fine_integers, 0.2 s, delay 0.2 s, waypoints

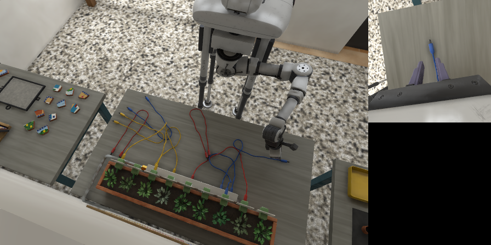R 583 376 60, -4 42 -90, 100 10 0, 29. Base. Camera 1095 82 1169, -43 -18 -89, -33 94 -3
58256,37612,6029,-18698,-20621,-4165,2942,0,0,0

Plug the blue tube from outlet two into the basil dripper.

58445,37677,5629,-18484,-20731,-4173,2942,-20,17,0
